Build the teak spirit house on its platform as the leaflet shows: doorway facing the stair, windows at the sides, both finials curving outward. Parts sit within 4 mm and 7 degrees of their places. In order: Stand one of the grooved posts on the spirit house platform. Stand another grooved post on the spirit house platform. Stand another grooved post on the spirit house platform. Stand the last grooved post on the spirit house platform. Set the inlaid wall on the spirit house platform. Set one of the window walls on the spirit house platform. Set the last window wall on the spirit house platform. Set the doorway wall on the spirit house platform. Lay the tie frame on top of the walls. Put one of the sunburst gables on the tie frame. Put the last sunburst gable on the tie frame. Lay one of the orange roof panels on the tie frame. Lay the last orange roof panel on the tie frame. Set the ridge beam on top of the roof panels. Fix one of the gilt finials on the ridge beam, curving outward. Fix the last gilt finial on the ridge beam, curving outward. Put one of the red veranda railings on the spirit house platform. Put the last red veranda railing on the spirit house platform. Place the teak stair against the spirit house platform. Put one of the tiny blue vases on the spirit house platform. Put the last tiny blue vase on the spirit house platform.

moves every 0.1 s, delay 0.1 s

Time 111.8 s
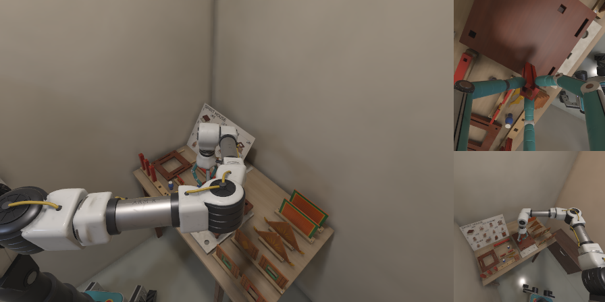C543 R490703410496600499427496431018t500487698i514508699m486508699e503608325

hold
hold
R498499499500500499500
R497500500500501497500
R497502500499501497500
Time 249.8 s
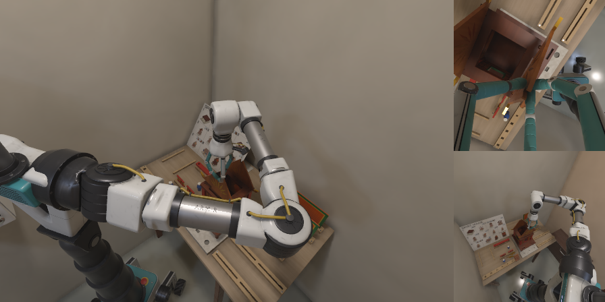C543 R503670396500600500426500433002t500490699i505504698m496504699e536609316

hold
hold
R498499499
hold
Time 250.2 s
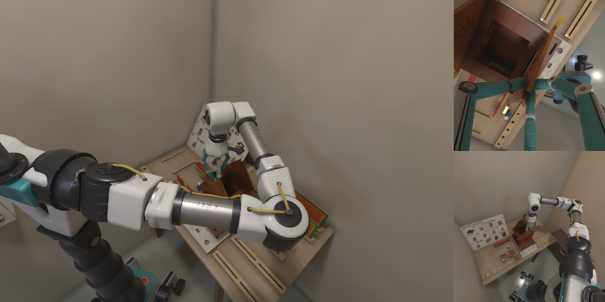C543 R501672397500600500426500433002t500490699i505504698m496504699e536609317

R498499499
R498501499501500498500
R498503499502499497500
R498503499
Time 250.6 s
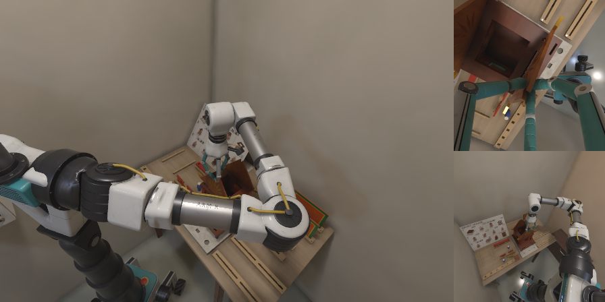C543 R501673397501600501426502432002t500490699i505504698m496504699e536609316

R498501499502500499500
hold
hold
hold
